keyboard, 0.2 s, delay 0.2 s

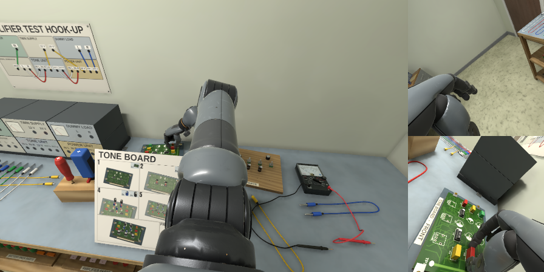R -160 574 719, -6 100 3, -97 -6 25, 4, tips 17 32 123, 25 60 125, 6 44 63, -14 42 57. L -531 225 -266, 0 100 0, 99 0 -12, 96, tips 17 13 122, 29 -106 123, 6 -107 125, -18 -107 121. Base. Head -83 35. Camera 608, 0 58 81, 100 0 0

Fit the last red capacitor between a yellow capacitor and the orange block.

R> z2 thumb -1 -4 1 index 0 4 1
